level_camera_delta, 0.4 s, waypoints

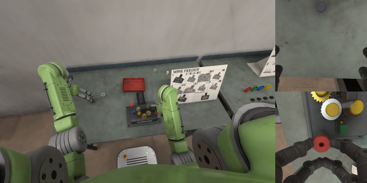R 146 704 268, 0 100 0, -6 0 100, 19, tips 18 -16 145, 18 18 146, -18 6 145, -18 -2 145. L -368 606 318, 0 100 0, 99 0 14, 126, tips 18 74 147, 18 -74 147, -18 -74 147, -18 74 147. Base. Head -8 58. Camera 830, 0 85 53, 100 0 0

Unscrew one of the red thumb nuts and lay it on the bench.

R498501509500443500485t500527486i500459475m500462472r500537471 L500500500 B500500500 E499499
